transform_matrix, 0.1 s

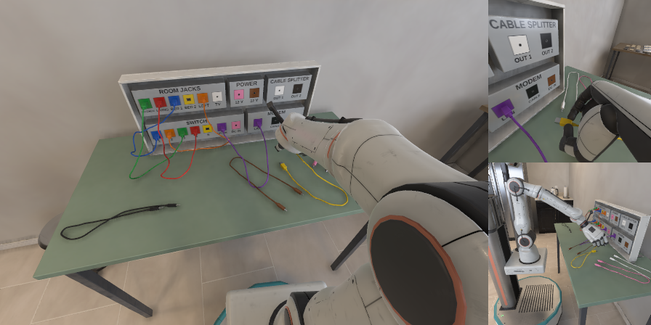R 620 -74 73, 47 23 -85, 45 -89 0, 1, tips 25 50 154, 26 81 156, 9 64 89, -14 61 80, -31 59 72. Base. Camera 23 148 583, 71 -7 -70, -10 -100 0
matrix: 0.762 0.447 0.469 0.620 0.382 -0.895 0.233 -0.074 0.523 0.002 -0.852 0.073; gripper: 0.001; thumb: 0.025 0.050 0.154; index: 0.026 0.081 0.156; middle: 0.009 0.064 0.089; ring: -0.014 0.061 0.080; little: -0.031 0.059 0.072
base: 0.000 0.000 0.000

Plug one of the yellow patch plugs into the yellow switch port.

matrix: 0.782 0.408 0.471 0.614 0.348 -0.913 0.212 -0.057 0.516 -0.003 -0.856 0.105; thumb: 0.026 0.067 0.146; index: 0.029 0.064 0.147; ring: -0.015 0.061 0.080; little: -0.030 0.059 0.073
